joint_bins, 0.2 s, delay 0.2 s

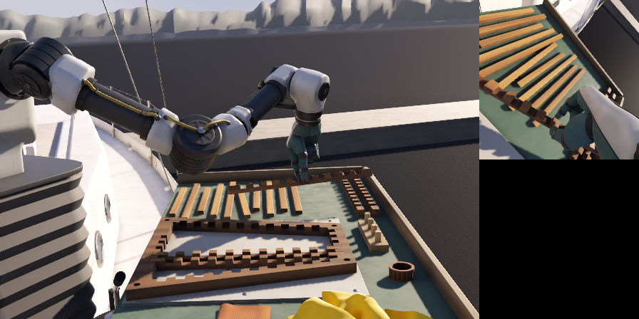R joints 32 51 79 63 -99 -49, 454 -528 89, -17 -20 -96, 70 67 -26, 3, tips 15 34 124, 16 61 125, 6 45 63, -10 42 56, -22 41 51. Torso joints 391. Base. Camera -821 -1166 448, 82 52 -21, 53 -85 -5

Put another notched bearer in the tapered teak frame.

128 129 128 130 128 128 0 128 128 128 128 128 128 128 128 128 128 128 128 128 128 128 128 128 128 128
